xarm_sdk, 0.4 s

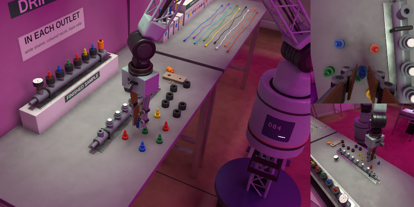R 529 -507 73, 0 -1 -100, -24 -97 1, 26. Base. Camera 1437 -4 919, -73 -35 -59, -46 89 4
arm.set_servo_cartesian([529.2, -507.5, 73.1, 179.7, -0.3, -14.1])
arm.set_gripper_position(124)
base.move(0.0, 0.0, 0.0)

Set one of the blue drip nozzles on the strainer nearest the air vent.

arm.set_servo_cartesian([444.9, -544.4, 106.3, 179.9, -0.4, -11.5])
arm.set_gripper_position(111)
base.move(0.1, 0.0, 0.0)
